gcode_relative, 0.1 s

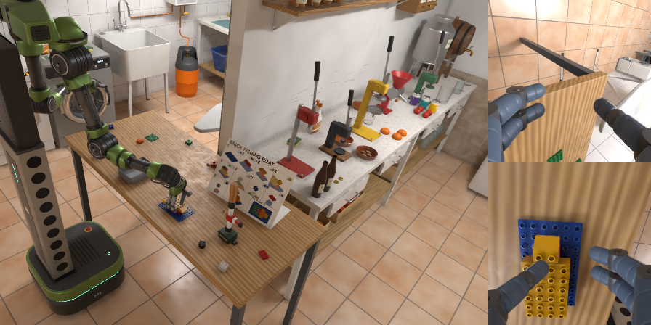R 296 -635 77, 0 0 -100, -97 -23 0, 43, tips 0 -31 145, 12 29 147, -12 30 147. L 508 419 141, 62 -15 -77, 78 1 62, 51, tips 0 35 145, 12 -34 147, -12 -34 146. Base. Camera -485 -1644 1259, 63 52 -58, 69 -71 12

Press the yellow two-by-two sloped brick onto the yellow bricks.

T1 G91 G1 X0.4 Y0.3 Z-4.1 A0.0 B0.0 C0.0 S42.9
T2 G91 G1 X0.0 Y0.0 Z0.0 A0.0 B0.0 C0.0 S51.2
